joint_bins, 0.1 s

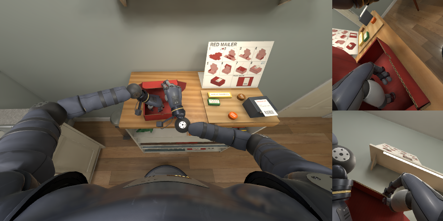R joints 34 29 -76 109 -76 -58 110, 534 10 1083, 90 35 -27, 28 3 96, 0, tips 14 41 124, 22 53 126, 8 54 124, -10 43 56, -22 42 51. L joints 61 36 -85 94 74 -47 -33, 508 67 901, 17 10 -98, -9 99 9, 27, tips 15 -26 125, 24 -68 125, 6 -68 125, -10 -40 66, -22 -39 60. Torso joints 797. Base. Head 0 57. Camera 115 -1 1496, 55 0 -84, 0 -100 0

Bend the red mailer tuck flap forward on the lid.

130 129 130 132 136 130 122 0 128 128 128 128 128 128 128 128 128 128 128 128 128 128 128 128 128 128 128 128 128 128 82 128 128 128 128 128 128 128 128 128 128 128 128 128 128 128 128 128 128 128 128 128
